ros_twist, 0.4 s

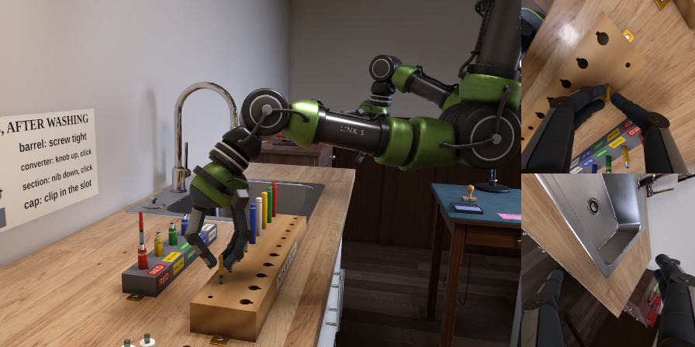R 393 -338 201, 67 -27 -70, 64 -26 72, 126, tips 0 -75 146, 12 74 147, -12 74 147. L 508 401 90, 0 0 -100, 76 65 0, 7, tips 0 13 145, 12 -11 147, -12 -11 146. Base. Camera 260 1032 365, 27 -94 -20, -96 -28 2

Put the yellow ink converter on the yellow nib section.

right_twist: {linear: {x: 0.000, y: 0.000, z: 0.000}, angular: {x: 0.00, y: 0.00, z: 0.00}}
right_gripper: {position: 0.126}
right_thumb: {thumb_x: 0.000, thumb_y: 0.000, thumb_z: 0.000}
right_index: {index_x: 0.000, index_y: 0.000, index_z: 0.000}
right_middle: {middle_x: 0.000, middle_y: 0.000, middle_z: 0.000}
left_twist: {linear: {x: 0.000, y: -0.001, z: 0.008}, angular: {x: 0.00, y: 0.00, z: 0.00}}
left_gripper: {position: 0.000}
left_thumb: {thumb_x: 0.000, thumb_y: -0.010, thumb_z: 0.000}
left_index: {index_x: 0.000, index_y: 0.010, index_z: 0.000}
left_middle: {middle_x: 0.000, middle_y: 0.012, middle_z: 0.000}
cmd_vel: {linear: {x: 0.000, y: 0.000}, angular: {z: 0.000}}
